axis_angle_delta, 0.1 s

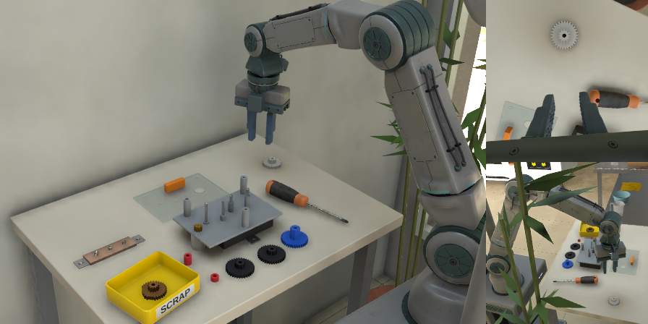R 564 49 960, -1 1 -100, -88 -47 0, 30. Camera -422 875 1617, 68 -54 -49, -61 -79 2

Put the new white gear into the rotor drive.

position: 1.7 -3.3 -1.5; rotation: -0.03 -0.02 -1.00 9.4; gripper: 3.1
